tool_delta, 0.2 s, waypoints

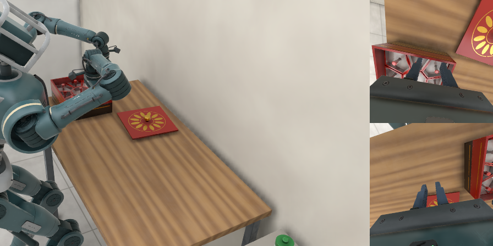R -294 925 1514, -1 100 2, -51 -2 86, 22. L -296 962 1783, 6 100 5, 52 1 -86, 46. Base. Camera 1103, 5 55 84, 100 -9 0

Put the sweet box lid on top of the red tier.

R504433501501500500500 L532558502499504500500 B500500500
